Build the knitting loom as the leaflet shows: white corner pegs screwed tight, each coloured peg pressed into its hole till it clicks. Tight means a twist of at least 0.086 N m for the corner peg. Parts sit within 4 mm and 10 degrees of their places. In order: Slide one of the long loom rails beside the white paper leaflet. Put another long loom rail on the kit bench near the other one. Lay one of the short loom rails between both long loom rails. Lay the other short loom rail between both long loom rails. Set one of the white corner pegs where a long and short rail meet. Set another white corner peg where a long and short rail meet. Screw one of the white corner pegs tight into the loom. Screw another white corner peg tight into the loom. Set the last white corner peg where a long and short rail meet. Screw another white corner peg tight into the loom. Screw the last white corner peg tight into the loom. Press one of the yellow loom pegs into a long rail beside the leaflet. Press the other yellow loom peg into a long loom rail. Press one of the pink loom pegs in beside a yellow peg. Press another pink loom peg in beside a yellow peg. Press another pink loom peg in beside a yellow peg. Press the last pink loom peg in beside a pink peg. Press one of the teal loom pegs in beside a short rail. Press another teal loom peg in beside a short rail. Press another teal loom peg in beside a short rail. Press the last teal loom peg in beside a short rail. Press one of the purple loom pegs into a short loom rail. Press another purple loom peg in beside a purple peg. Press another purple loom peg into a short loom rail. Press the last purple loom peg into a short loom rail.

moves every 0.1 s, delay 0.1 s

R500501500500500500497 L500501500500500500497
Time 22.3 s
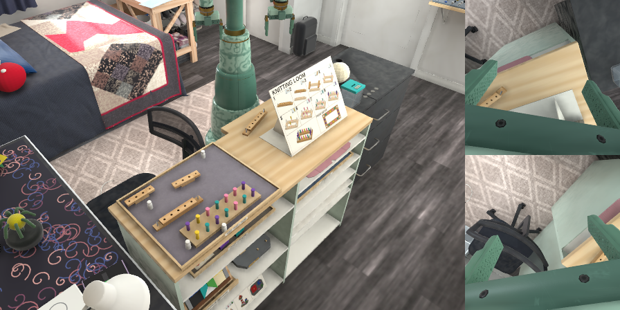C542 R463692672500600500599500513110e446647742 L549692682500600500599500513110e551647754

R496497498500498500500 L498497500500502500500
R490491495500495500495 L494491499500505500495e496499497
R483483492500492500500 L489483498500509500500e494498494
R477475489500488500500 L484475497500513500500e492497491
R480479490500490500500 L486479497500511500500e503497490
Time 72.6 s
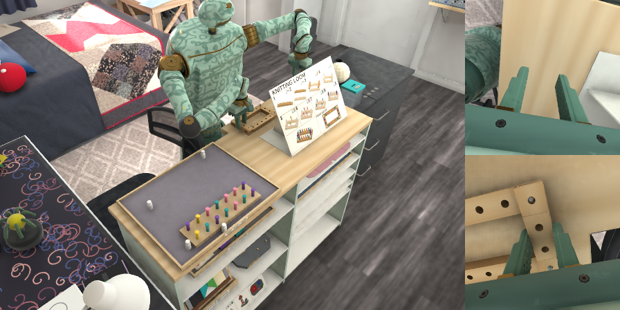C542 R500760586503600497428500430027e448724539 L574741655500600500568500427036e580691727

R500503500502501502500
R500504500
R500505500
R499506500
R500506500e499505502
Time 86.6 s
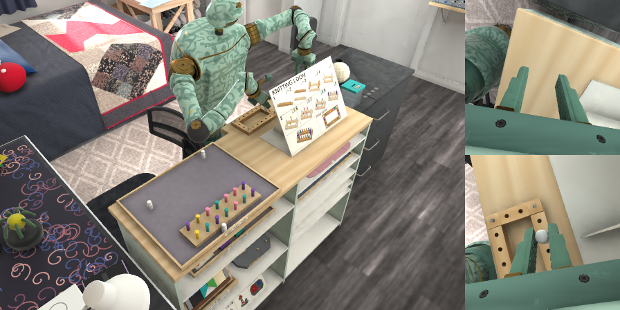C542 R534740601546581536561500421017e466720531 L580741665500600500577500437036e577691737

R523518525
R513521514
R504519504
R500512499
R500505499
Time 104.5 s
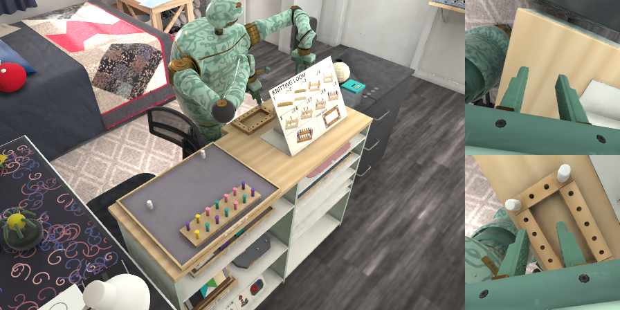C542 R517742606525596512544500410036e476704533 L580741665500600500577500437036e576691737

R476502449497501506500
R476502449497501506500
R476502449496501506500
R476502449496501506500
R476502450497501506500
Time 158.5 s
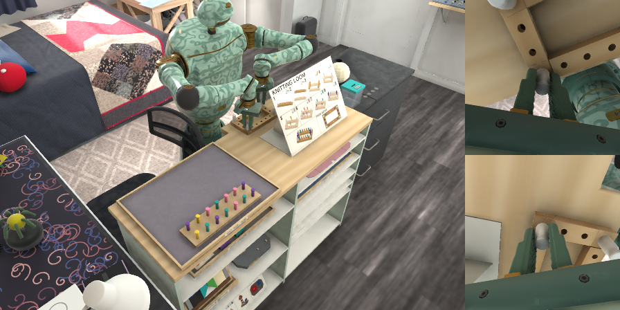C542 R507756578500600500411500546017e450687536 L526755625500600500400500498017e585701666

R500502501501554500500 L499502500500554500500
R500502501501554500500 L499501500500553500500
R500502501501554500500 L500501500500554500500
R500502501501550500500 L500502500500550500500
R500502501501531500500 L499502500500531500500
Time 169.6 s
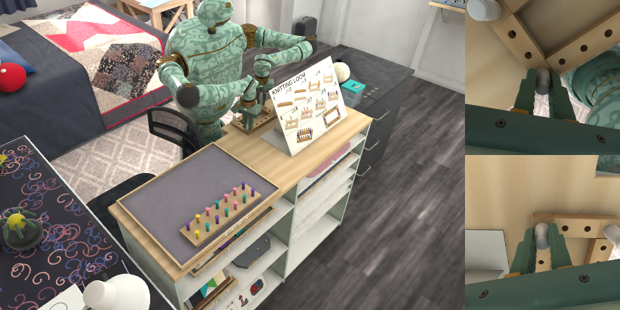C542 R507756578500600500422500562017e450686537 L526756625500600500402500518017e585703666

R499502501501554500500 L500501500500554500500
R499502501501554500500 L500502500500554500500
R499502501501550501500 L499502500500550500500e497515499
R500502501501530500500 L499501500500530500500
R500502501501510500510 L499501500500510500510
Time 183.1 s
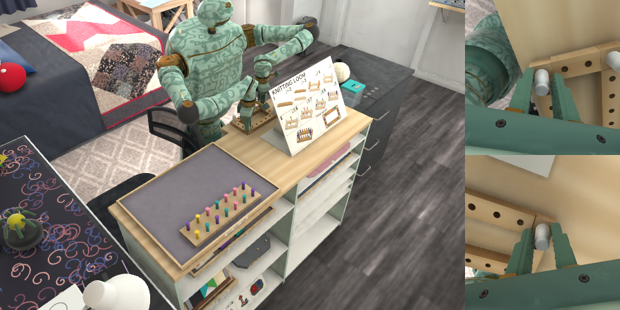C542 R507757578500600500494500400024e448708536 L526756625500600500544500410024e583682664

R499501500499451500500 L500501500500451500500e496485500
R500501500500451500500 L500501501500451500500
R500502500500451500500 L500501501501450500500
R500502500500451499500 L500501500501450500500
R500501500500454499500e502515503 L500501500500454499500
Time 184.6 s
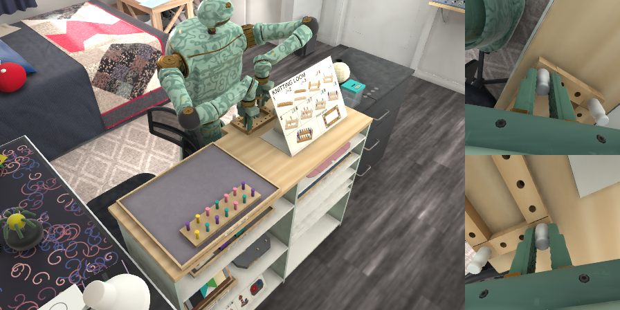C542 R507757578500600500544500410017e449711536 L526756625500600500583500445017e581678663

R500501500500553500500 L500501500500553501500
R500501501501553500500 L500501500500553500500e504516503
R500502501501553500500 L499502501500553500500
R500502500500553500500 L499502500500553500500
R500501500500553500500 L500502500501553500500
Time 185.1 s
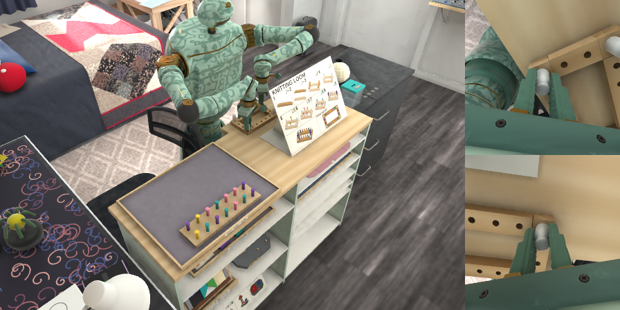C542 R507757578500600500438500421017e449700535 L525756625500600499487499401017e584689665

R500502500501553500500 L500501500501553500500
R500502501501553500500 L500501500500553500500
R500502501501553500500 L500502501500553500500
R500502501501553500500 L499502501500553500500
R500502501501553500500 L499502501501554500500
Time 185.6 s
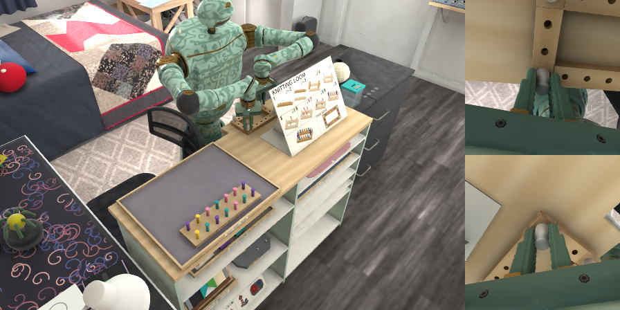C542 R507757578500600500401500512017e450690536 L526756625500600500409500459017e585698666

R499502501501553500500 L499502500501554500500e500516500
R499502501501554500500 L500502500500554500500
R500502501501554500500 L499502500500554500500
R500502500500550500500 L498502500500550501500
R500502500500532500500 L498501500500532501500
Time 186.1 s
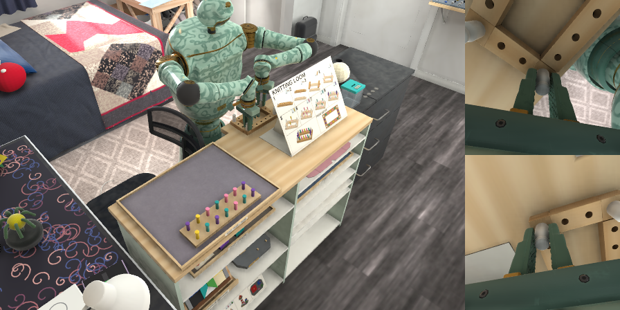C542 R507757578500600500448500586018e450683538 L526756625501600500412501548018e585705666

hold
hold
hold
R500501500500500500511 L499501501500500500511
hold
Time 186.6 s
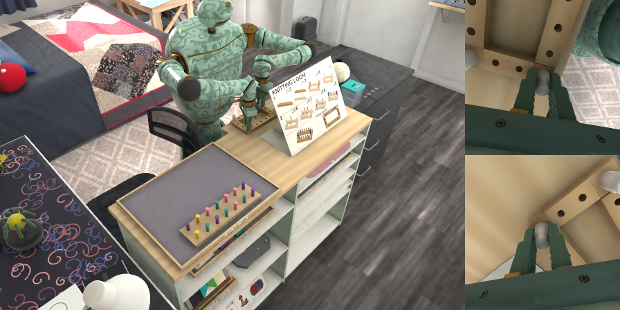C542 R507757578500600500474500597017e451680538 L526757625500600500429500570023e585708666

hold
hold
R499494501 L500494500
R499480501 L500481500
R496472496500499500500 L505473504500499500500
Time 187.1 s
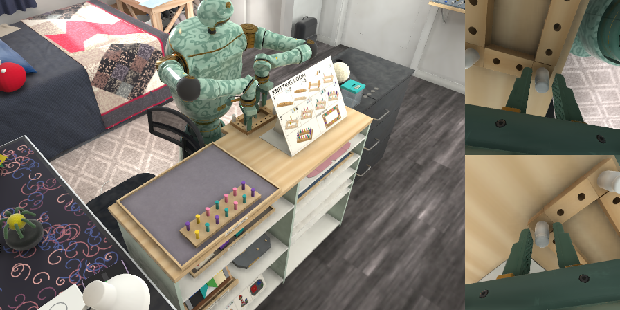C542 R507755578500600500474500597028e451680538 L526754625500600500429500570028e585706666

R491473489500496501500 L513473511500496500500
R485481479499492502500 L525481519500492500500
R477492468499488503500 L536491526501489500500
R472499462499486503500 L543497531501487500500
R470501460498485503500 L544498533501486500500
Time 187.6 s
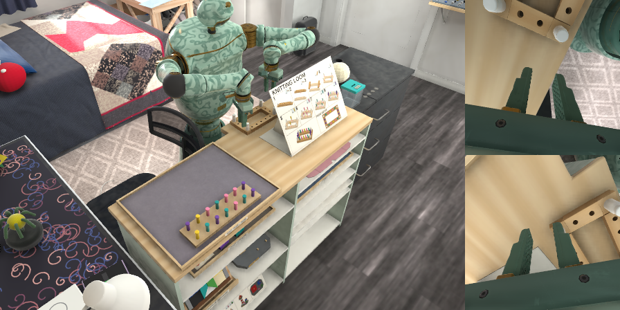C542 R497744565497600499458500591028e434675535 L541743636499600500418500558028e589697690

R470501459498485503500 L544498533501486499500
R470502459498485503500 L545499533500486499500
R470502459497485503500 L543499531500487500500
R470502459497485503500 L539499529501488500500
R470502459497485503500 L532500524501490499500
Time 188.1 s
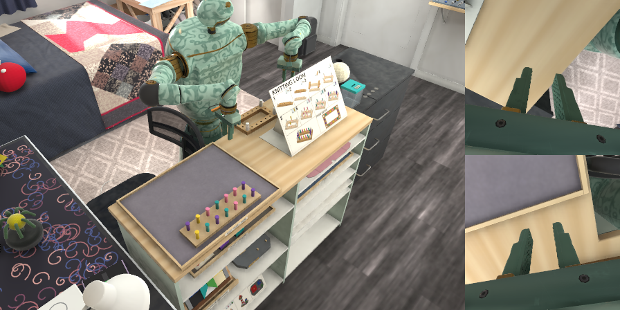C542 R483744545494600495436500577028e417680533 L563741651499600499407499538028e584697718

R471502458497485503500 L523501517501493499500
R473502461497486502500 L514501510501496499500
R476502466497487502500 L506501504
R480501473498490502500
R486501481499493501500
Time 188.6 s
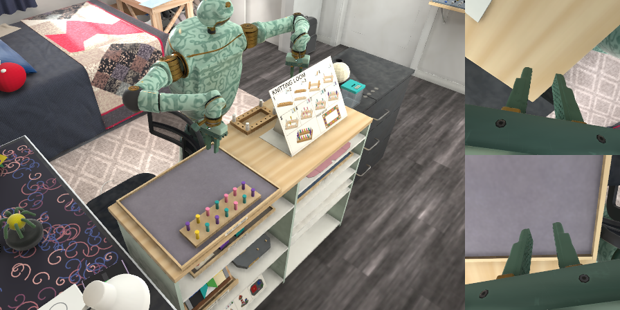C542 R467744524493599490417500556028e399687535 L571741657500600500404500529028e579697729

R492501488499496501500
hold
R499501499499500500500
hold
hold
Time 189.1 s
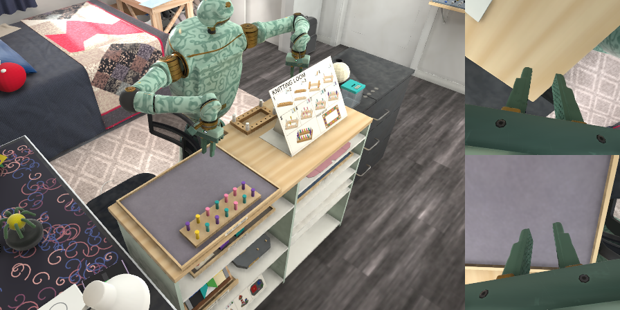C542 R465744521492599488415500553028e397688535 L572741658500600500404500529028e579697729

B501500505
B505499519
B510499534
B513499542
B511499538
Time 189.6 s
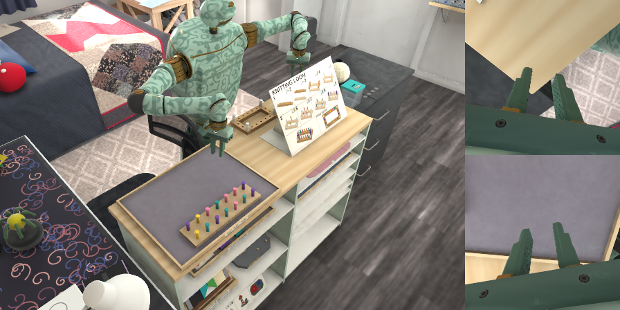C542 R481744520494599488411500545028e412688528 L574741665500600500402500520028e575697737

B507499524
hold
hold
hold
hold
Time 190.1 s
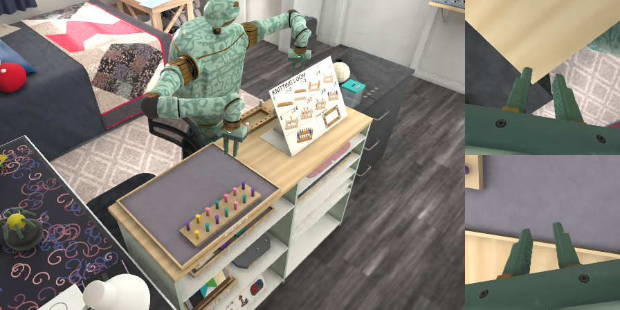C542 R488744519494599487409500542028e419688525 L575741669500600500401500516028e573697741

R497501492499498500500
R493501482498497501500
R490501471497495501500
R488501463496493501500
R486501457496492501500
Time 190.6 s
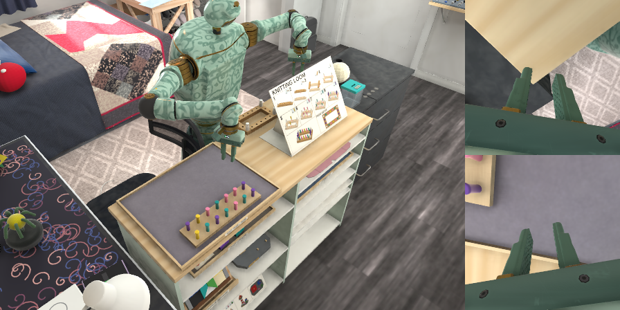C542 R485744510494599484407500536028e416690525 L575741669500600500401500516028e573697741

R485502453495491502500
R485501451494491501500
R484501451494491501500
R484501451494490501500
R485501451494490501500
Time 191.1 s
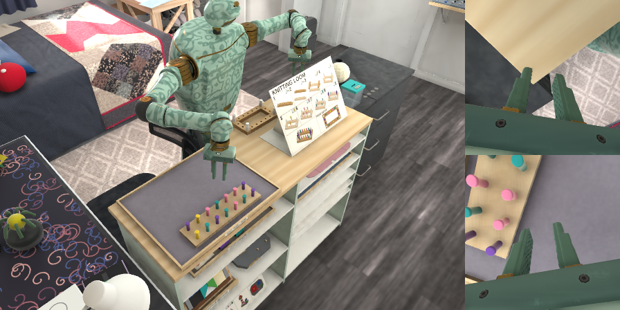C542 R475744481495596474402500518028e412694526 L575741669500600500401500516028e573697741

R485501451494491500500
R485500451494491500500e504498499
R485500451494491500500
R486500451494491500500
R485501451494491500500
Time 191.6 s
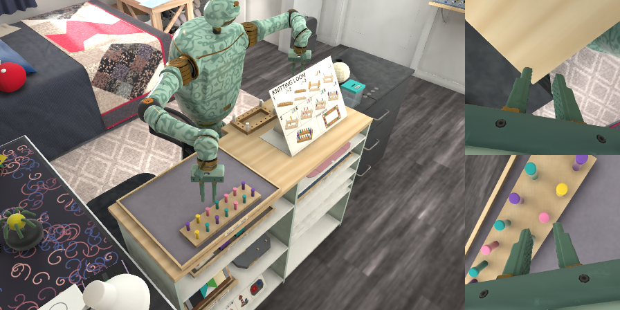C542 R468744457499594466400500502028e414694525 L575741669500600500401500516028e573697741

R486501452493490500500
R488501457494491499500
R490500463495493499500
R492500472496495499500
R495500481497497500500
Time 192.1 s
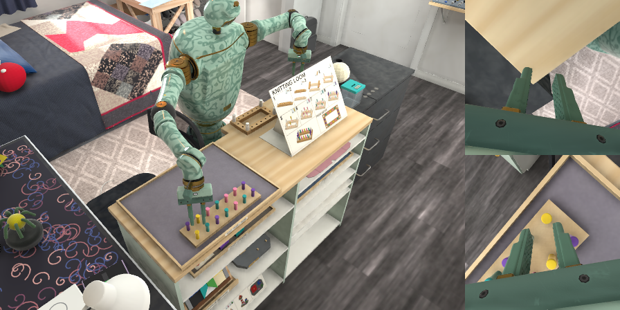C542 R460745434505591459401500487028e427697523 L575741669500600500401500516028e573697741

R498501490497498500500
hold
hold
R500500500
R501501500
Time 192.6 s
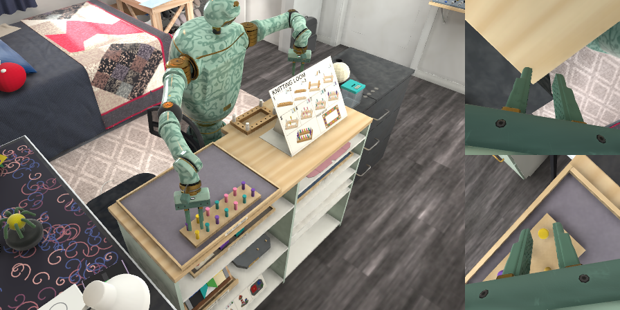C542 R459745430507590457401500484028e433697523 L575741669500600500401500516028e573697741

R502509500
R502517500
R501519500
R500516500
R500510500
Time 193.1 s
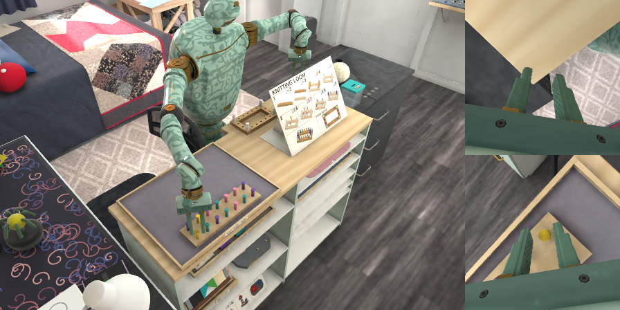C542 R460751430507590456401500484028e434700523 L575741669500600500401500516028e573697741

hold
R500501501
R499501501500500500472
R499501500
hold
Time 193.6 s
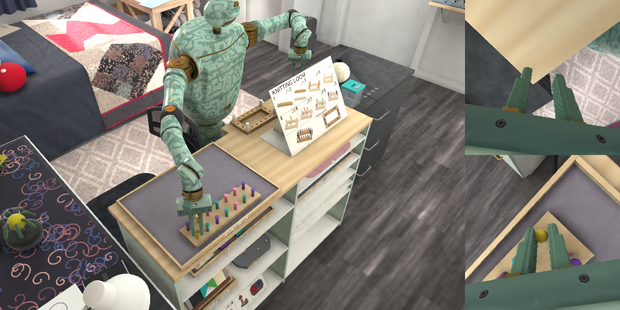C542 R460753430507590456401500484014e434701523 L575741669500600500401500516028e573697741

hold
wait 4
R501501501
hold
hold
R500491500
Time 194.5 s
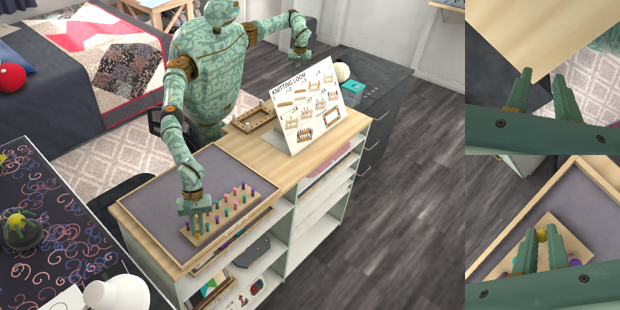C542 R460753430507590456401500484014e434701523 L575741669500600500401500516028e573697741

R501480501
R502470507500501500500
R504467516500502500500
R508477529501503500500e464485503
R512490540501504500500e461490506
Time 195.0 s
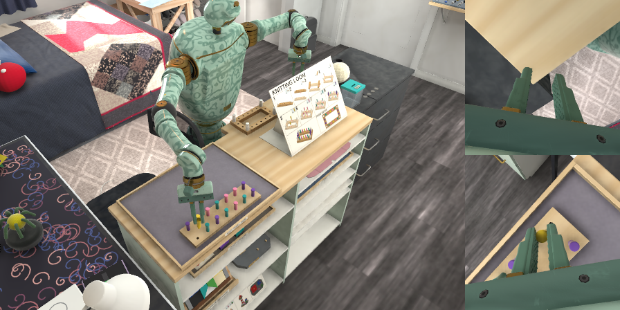C542 R463739437505590456401500487014e423695524 L575741669500600500401500516028e573697741

R514498547501504500500e466496506
R515501550501504500500e475498505
R516502551501504500500e481498505
R516502552502505500500e487497504
R516502552502505500500
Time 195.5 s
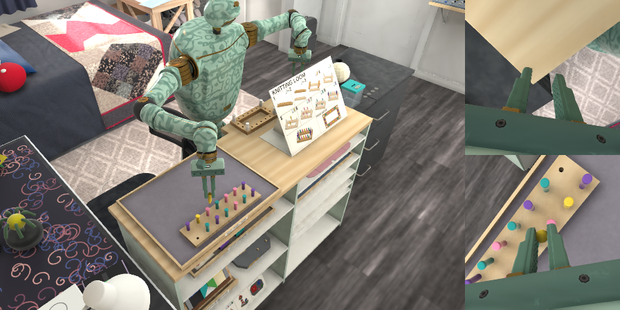C542 R472738464502589455400500495014e409694527 L575741669500600500401500516028e573697741

R516502551501505500500
R516502551501505500500
R516502551501504500500
R517502552501504500500
R517502552502505500500
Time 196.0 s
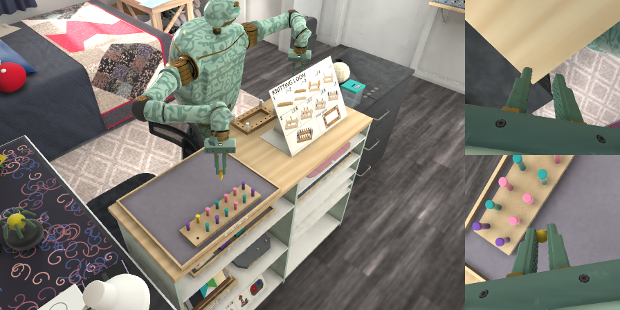C542 R481738492499589455400500504014e410692527 L575741669500600500401500516028e573697741

R516502551502505500500e520488496
R516502551501505501500
R516502552501505501500
R516502552501505500500
R517502552501505500500
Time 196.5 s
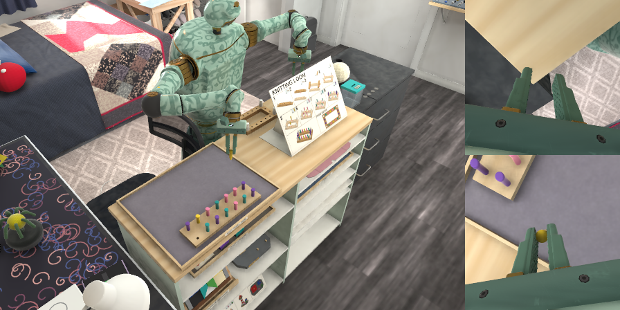C542 R489738517495589456401500512014e420687525 L575741669500600500401500516028e573697741

R517502552501505501500
R517502552501505500500
R518502551501505500500
R519502551502505500500
R520501551501505500500
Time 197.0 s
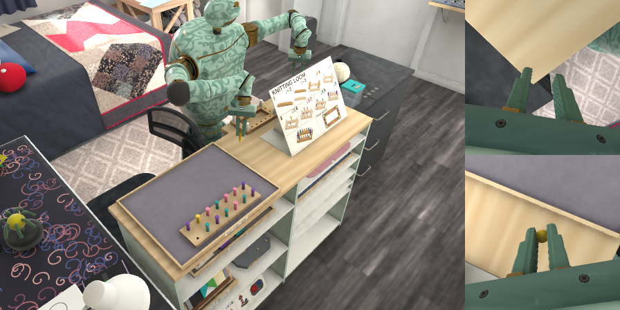C542 R499738544491589456402500521014e443676527 L575741669500600500401500516028e573697741

R521502550501505500500
R522502550501505500500
R523502549501505500500
R525501549501505500500
R525501549502505500500
